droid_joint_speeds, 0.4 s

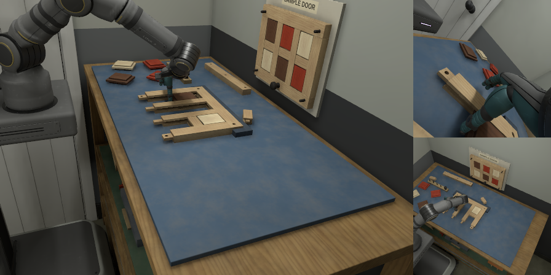R joints 44 44 29 88 28 73 -122, 469 -36 37, -1 23 -97, 1 97 23, 81, tips 13 -9 104, 17 88 104, 3 89 105. Torso joints 525. Base. Camera 143 -1070 482, 37 79 -49, 92 -39 6

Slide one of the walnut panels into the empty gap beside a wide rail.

[-0.05, 0.08, -0.01, -0.13, -0.02, 0.03, 0.05, 0.01, 0.000, 0.000, 0.000, 0.000, 0.000, 0.000, 0.000, 0.000, 0.000, 0.000, 0.000, 0.000, 0.000]
